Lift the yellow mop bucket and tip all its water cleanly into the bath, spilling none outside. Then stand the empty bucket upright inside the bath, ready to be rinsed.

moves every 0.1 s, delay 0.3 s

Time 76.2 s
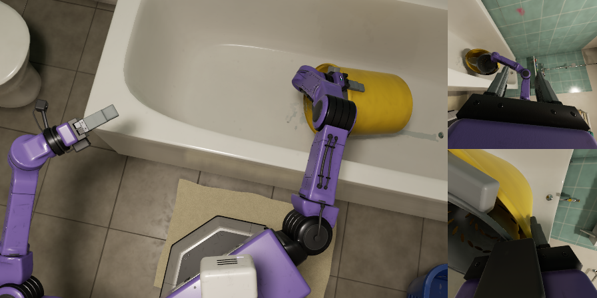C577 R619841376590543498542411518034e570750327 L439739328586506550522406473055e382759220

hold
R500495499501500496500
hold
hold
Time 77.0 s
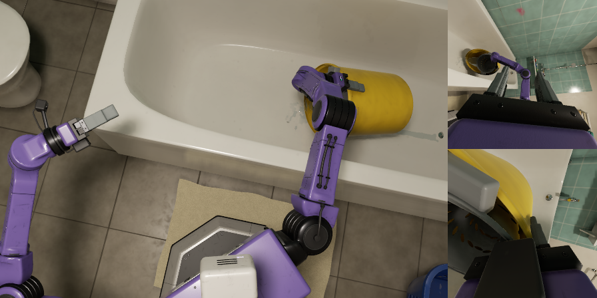C577 R619841376591542498542411518034e570750327 L439739328586506550522406473055e382759220

hold
hold
hold
hold
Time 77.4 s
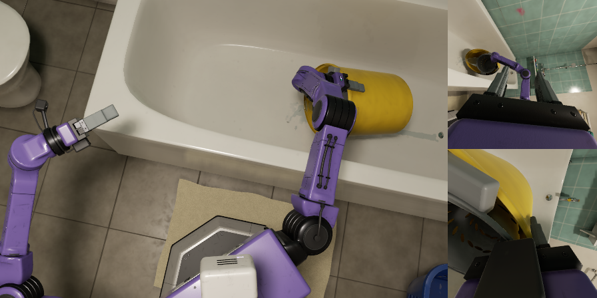C577 R619841376591542498542411518034e570750327 L439739328586506550522406473055e382759220

hold
hold
hold
hold
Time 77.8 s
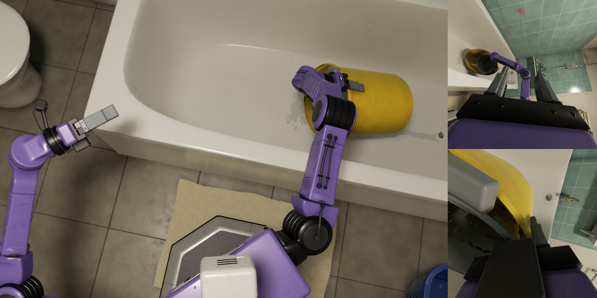C577 R619841376591542498542411518034e570750327 L439739328586506550522406473055e382759220

hold
hold
hold
hold
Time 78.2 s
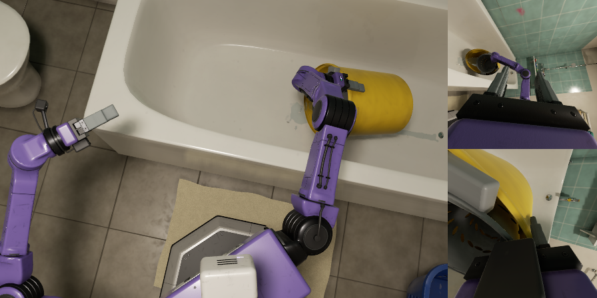C577 R619841376591542498542411518034e570750327 L439739328586506550522406473055e382759220

hold
hold
hold
hold
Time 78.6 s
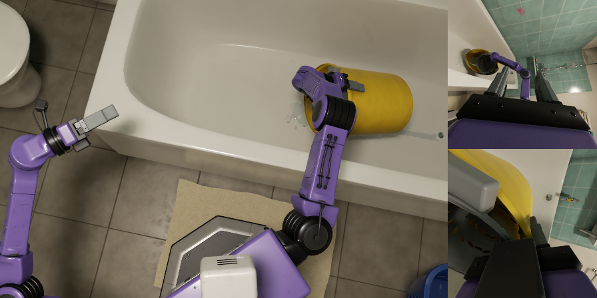C577 R619841376591542498542411518034e570750327 L439739328586506550522406473055e382759220

hold
hold
R499494500501500496500
hold
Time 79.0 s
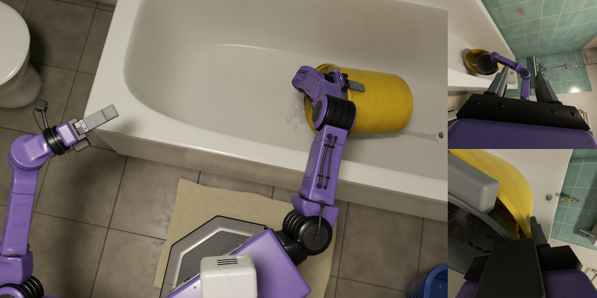C577 R619841376591542498542411518034e570750327 L439739328586506550522406473055e382759220

hold
hold
hold
hold
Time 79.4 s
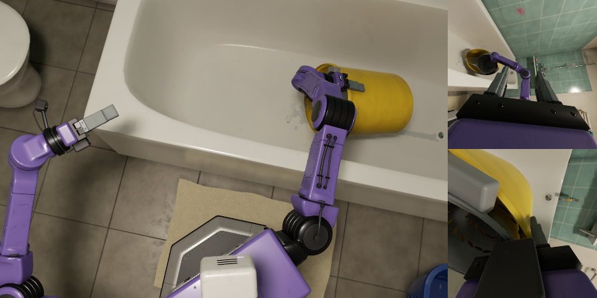C577 R619840376591542498541411518034e570750327 L439739328586506550522406473055e382759220

hold
hold
hold
hold
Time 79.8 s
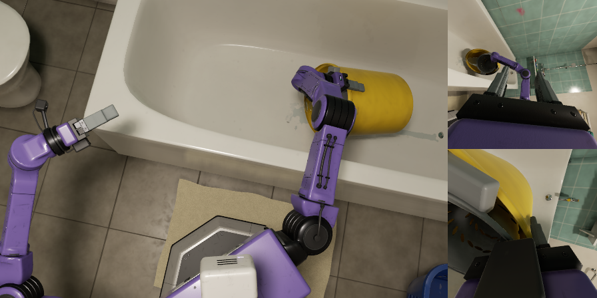C577 R619840376591542498541411518034e570750327 L439739328586506550522406473055e382759220

hold
hold
hold
hold
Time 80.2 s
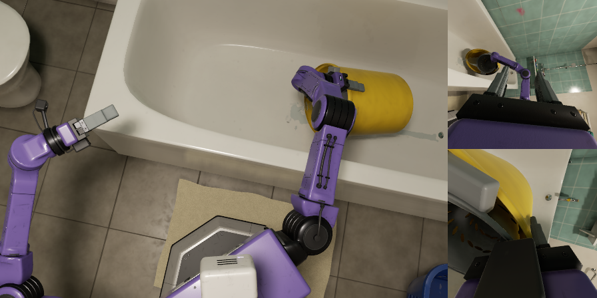C577 R619840376591542498541411518034e570750327 L439739328586506550522406473055e382759220

hold
hold
hold
hold
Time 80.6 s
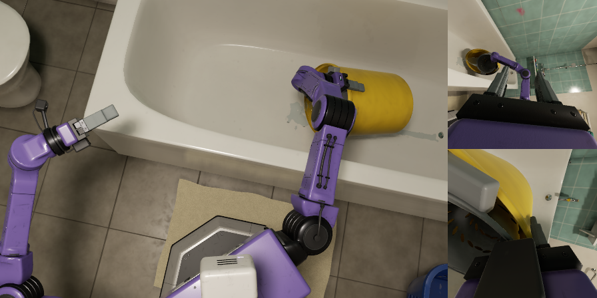C577 R619840376591542498541411518034e570750327 L439739328586506550522406473055e382759220

hold
hold
hold
hold
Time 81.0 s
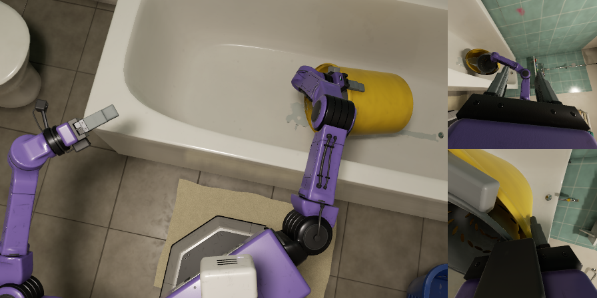C577 R619840376591542498541411518034e570750327 L439739328586506550522406473055e382759220

hold
hold
hold
hold
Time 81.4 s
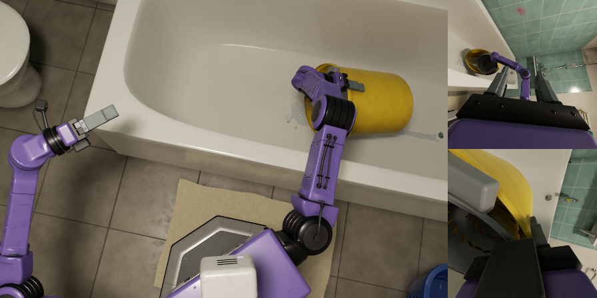C577 R619840376591542498541411518034e570750327 L439739328586506550522406473055e382759220

hold
hold
hold
hold
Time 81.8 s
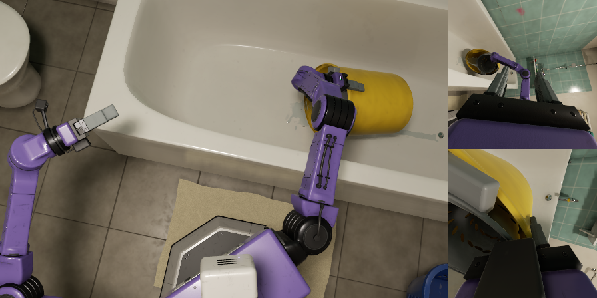C577 R619840376591542498541411518034e570750327 L439739328586506550522406473055e382759220

R500495499501500496500
hold
hold
hold
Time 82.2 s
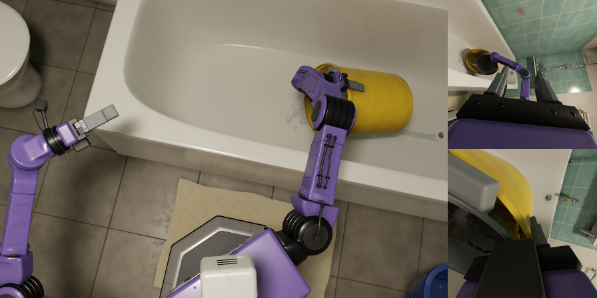C577 R619840376591542498541411518034e570750327 L439739328586506550522406473055e382759220

hold
hold
hold
hold
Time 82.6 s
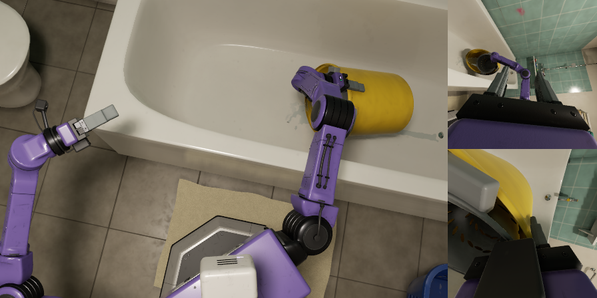C577 R619841376591541498541410518034e569750327 L439739328586506550522406473055e382759220

hold
hold
hold
hold
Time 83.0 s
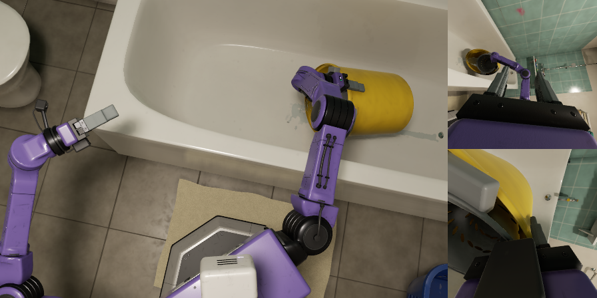C577 R619841376591541498541410518034e569750327 L439739328586506550522406473055e382759220

hold
hold
hold
hold
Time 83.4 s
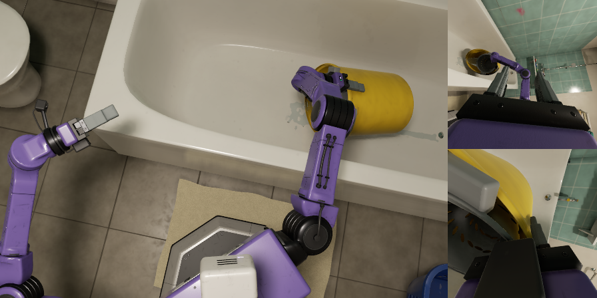C577 R619841376591541498541410518034e569750327 L439739328586506550522406473055e382759220

hold
hold
hold
hold
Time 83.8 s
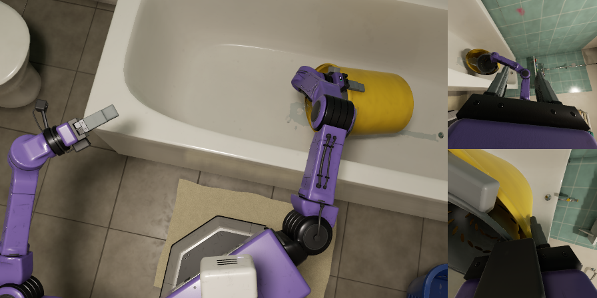C577 R619841376591541498541410518034e569750327 L439739328586506550522406473055e382759220

hold
hold
hold
hold
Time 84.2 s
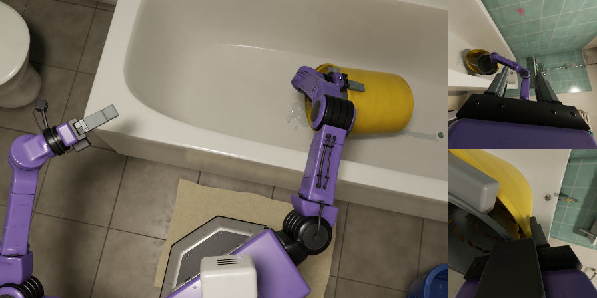C577 R619841376591541498541410518034e569750327 L439739328586506550522406473055e382759220

hold
R499495499501501496500
hold
hold
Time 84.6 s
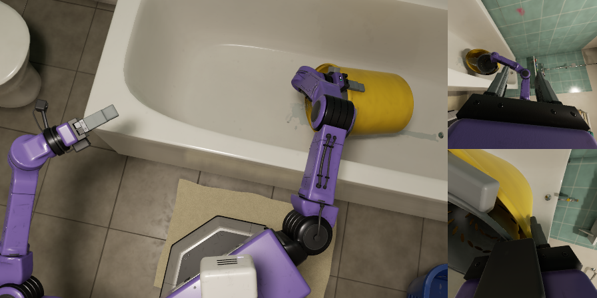C577 R619841376591541498541410518034e569750327 L439739328586506550522406473055e382759220

R500494500
R500494500
hold
hold
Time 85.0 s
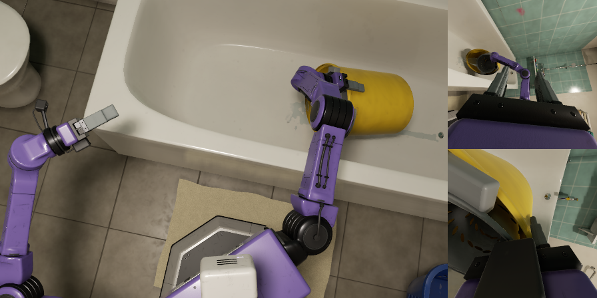C577 R619841376591540497540410517034e569751327 L439739328586506550522406473055e382759220

hold
hold
hold
hold
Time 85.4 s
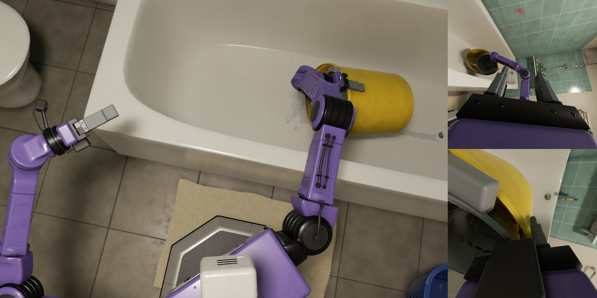C577 R619840376591540497540410517034e569751327 L439739328586506550522406473055e382759220

hold
hold
hold
hold
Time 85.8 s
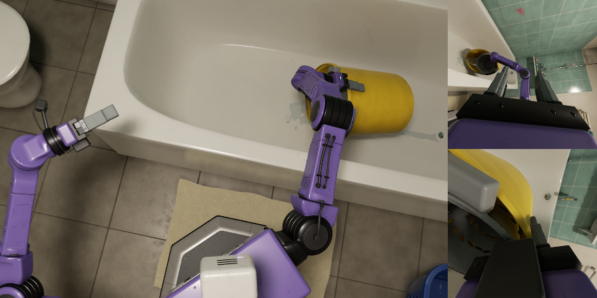C577 R619840376591540497540410517034e569751327 L439739328586506550522406473055e382759220

hold
hold
hold
hold
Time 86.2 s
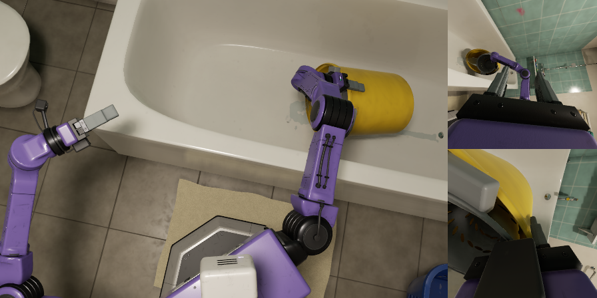C577 R619840376591540497540410517034e569751327 L439739328586506550522406473055e382759220

hold
hold
hold
hold
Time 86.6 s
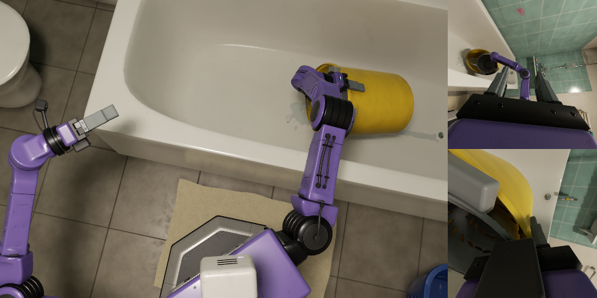C577 R619840376591540497540410517034e569751327 L439739328586506550522406473055e382759220

hold
hold
hold
hold
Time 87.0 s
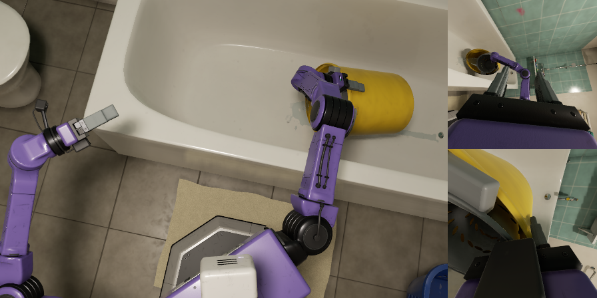C577 R619840376591540497540410517034e569751327 L439739328586506550522406473055e382759220

hold
hold
hold
R499495499501500496500
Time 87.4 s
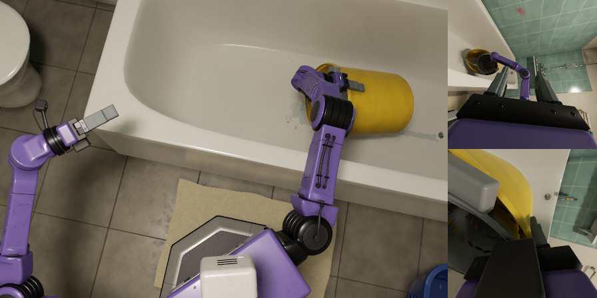C577 R619840376591540497540410517034e569751327 L439739328586506550522406473055e382759220

hold
hold
hold
hold
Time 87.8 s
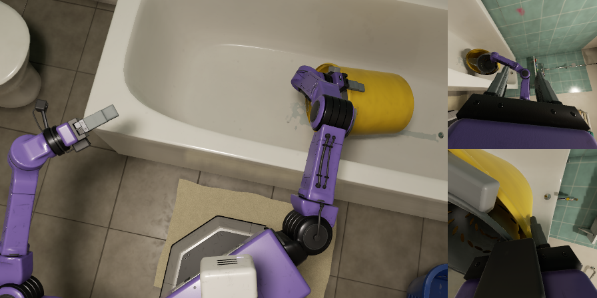C577 R619840376592540497540410517034e569751327 L439739328586506550522406473055e382759220

hold
hold
hold
hold
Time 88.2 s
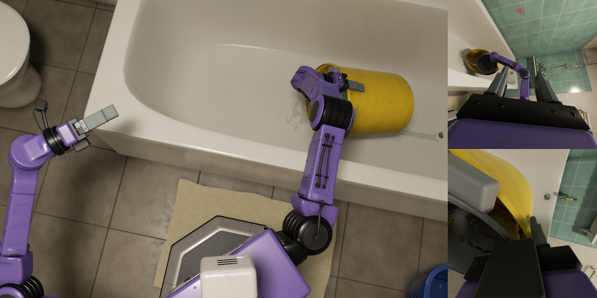C577 R619840376592540497540410517034e569751327 L439739328586506550522406473055e382759220

hold
hold
hold
hold
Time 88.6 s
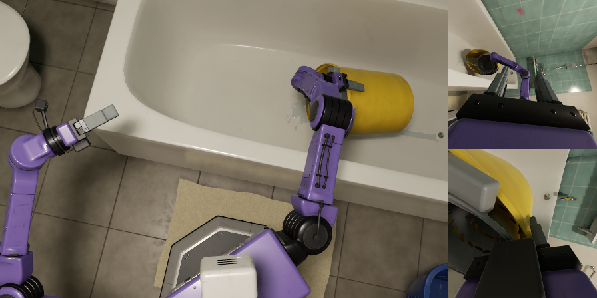C577 R619840376592540497540410517034e569751327 L439739328586506550522406473055e382759220

hold
hold
hold
hold
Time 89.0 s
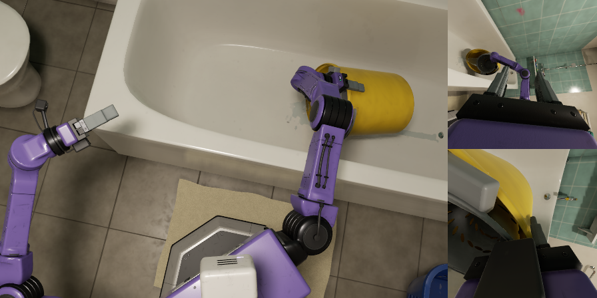C577 R619840376592540497540410517034e569751327 L439739328586506550522406473055e382759220

hold
hold
hold
hold
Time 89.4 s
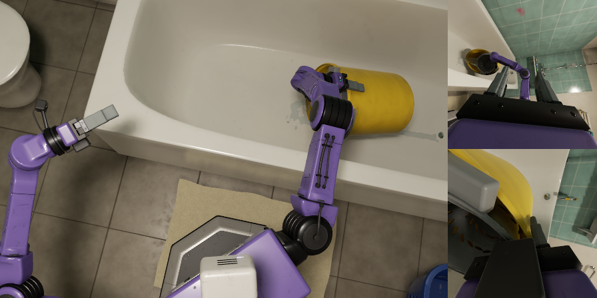C577 R619840376592540497540410517034e569751327 L439739328586506550522406473055e382759220

hold
hold
hold
R500494500501500496500
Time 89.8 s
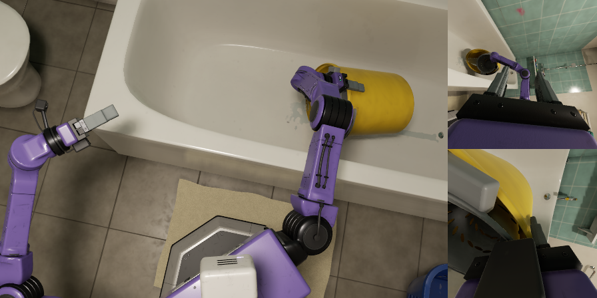C577 R619840376592540497540410517034e569751327 L439739328586506550522406473055e382759220

hold
hold
hold
hold
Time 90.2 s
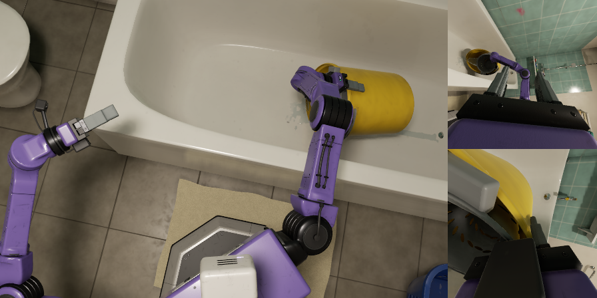C577 R619840376592540497539410517034e568751327 L439739328586506550522406473055e382759220

hold
hold
hold
hold
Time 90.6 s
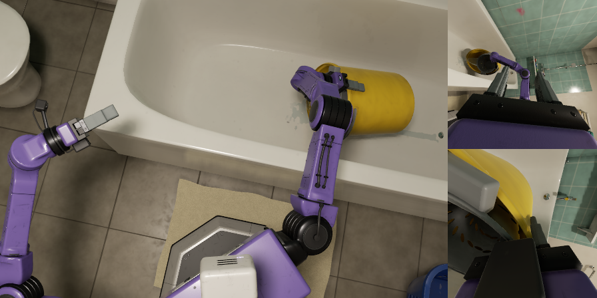C577 R619840376592539497539410517034e568751327 L439739328586506550522406473055e382759220

hold
hold
hold
hold
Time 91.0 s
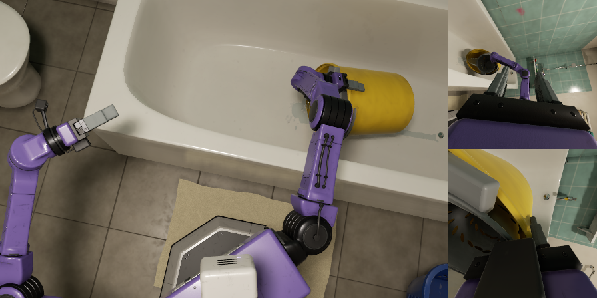C577 R619840376592539497539410517034e568751327 L439739328586506550522406473055e382759220

hold
hold
hold
hold
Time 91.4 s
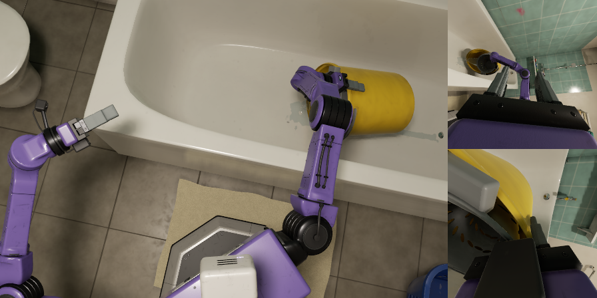C577 R619840376592539497539409517034e568751327 L439739328586506550522406473055e382759220

hold
hold
hold
hold
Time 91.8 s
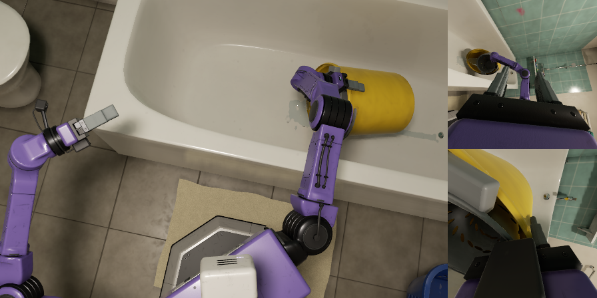C577 R619840376592539497539409517034e568751327 L439739328586506550522406473055e382759220

hold
hold
hold
hold
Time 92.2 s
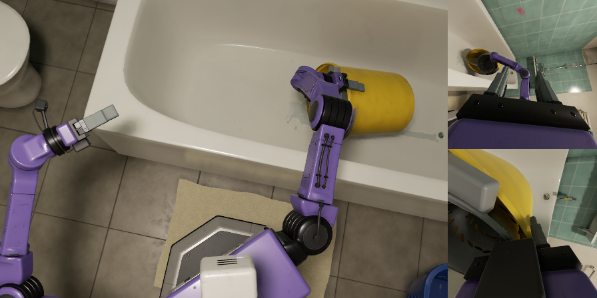C577 R619840376592539497539409517034e568751327 L439739328586506550522406473055e382759220

hold
hold
hold
hold
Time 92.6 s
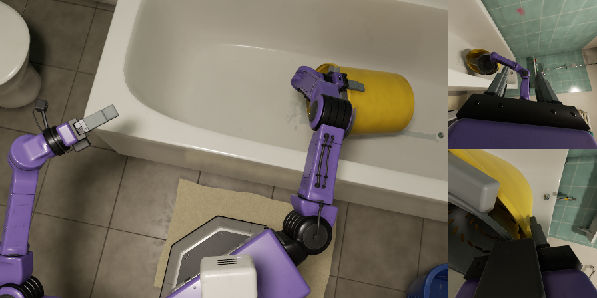C577 R619840376592539497539409517034e568751327 L439739328586506550522406473055e382759220

R500495499502500496500
hold
hold
R499495499500500497500
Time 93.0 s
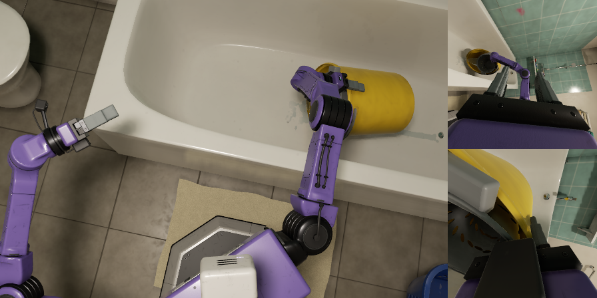C577 R619840376592539497539409517034e568751327 L439739328586506550522406473055e382759220

hold
hold
hold
hold
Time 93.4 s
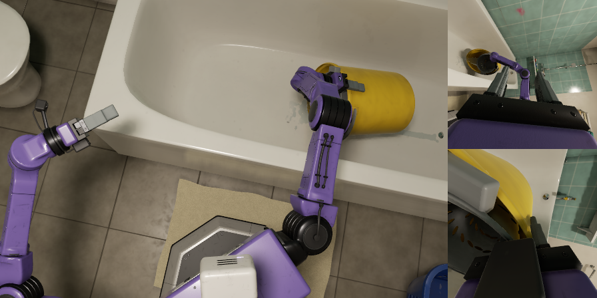C577 R619840376592539498538409516034e568751327 L439739328586506550522406473055e382759220

hold
hold
hold
hold
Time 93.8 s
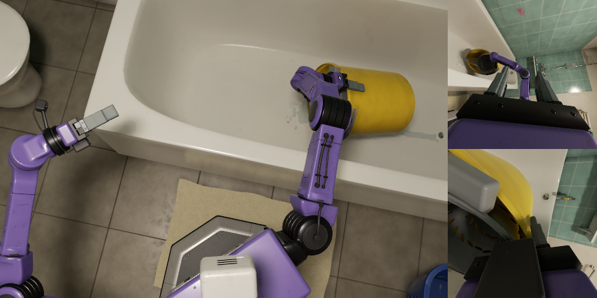C577 R619840376592539497538409516034e568751327 L439739328586506550522406473055e382759220

hold
hold
hold
hold
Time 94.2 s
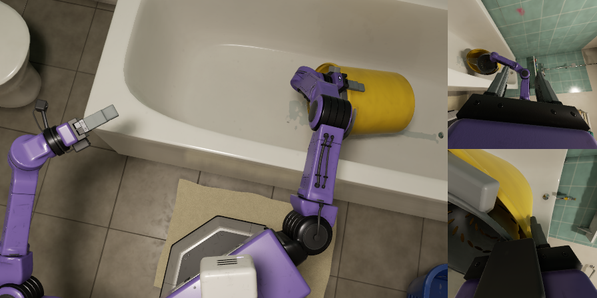C577 R619840376592539498538409516034e568751327 L439739328586506550522406473055e382759220

hold
hold
hold
hold
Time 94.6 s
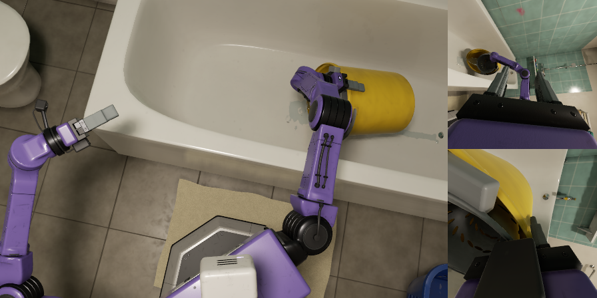C577 R619840376592539498538409516034e568751327 L439739328586506550522406473055e382759220

hold
hold
hold
hold
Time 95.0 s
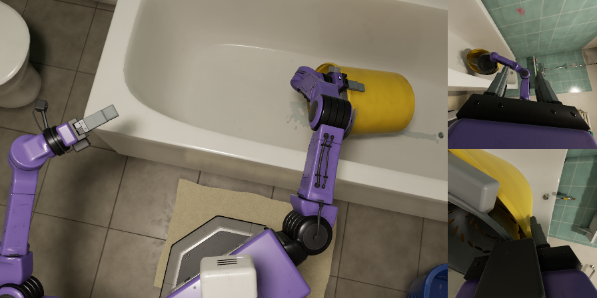C577 R619840376592539498538409516034e568751327 L439739328586506550522406473055e382759220

R500495500501500496500
hold
hold
hold
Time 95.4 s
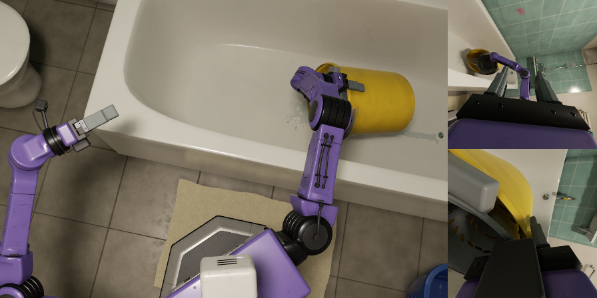C577 R619840376592539498538409516034e568751327 L439739328586506550522406473055e382759220

hold
hold
R499496499501500497500
hold
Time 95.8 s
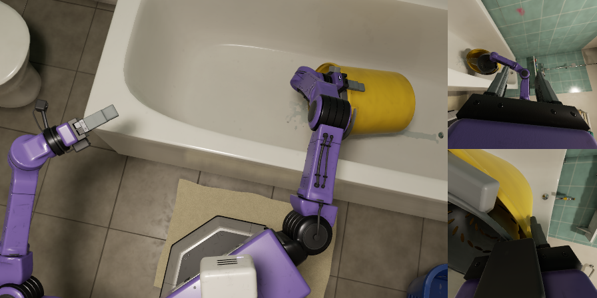C577 R619840376593538498538409516034e568751327 L439739328586506550522406473055e382759220

hold
R500495499
hold
hold
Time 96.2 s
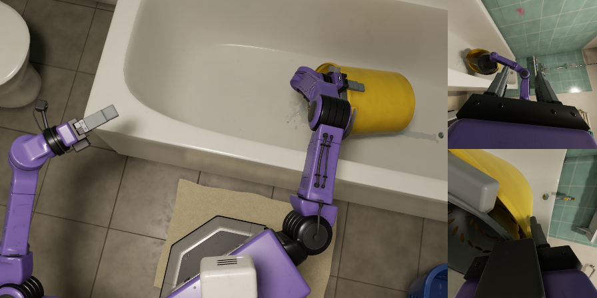C577 R619840376592538498538409516034e568751327 L439739328586506550522406473055e382759220

hold
hold
hold
hold
